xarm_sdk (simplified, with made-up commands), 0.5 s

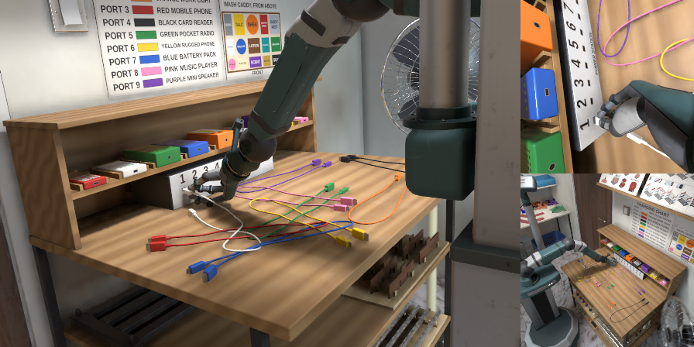R 102 784 825, -34 93 -15, 54 6 -84, 0, tips 13 41 122, 23 51 124, 1 55 125. Base. Camera -608 6 1117, 75 61 -25, 61 -79 -8
arm.set_servo_cartesian([101.7, 784.1, 825.0, -100.4, -31.8, 25.9])
arm.set_gripper_position(0)
arm.move_thumb(13.0, 41.0, 122.0)
arm.move_index(23.4, 50.5, 124.1)
arm.move_middle(0.5, 55.4, 125.3)
base.move(0.0, 0.0, 0.0)

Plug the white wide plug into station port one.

arm.set_servo_cartesian([102.2, 792.0, 826.5, -100.0, -31.7, 25.7])
arm.move_thumb(17.8, 59.5, 114.3)
arm.move_index(21.3, 42.9, 120.3)
arm.move_middle(5.0, 42.5, 118.8)
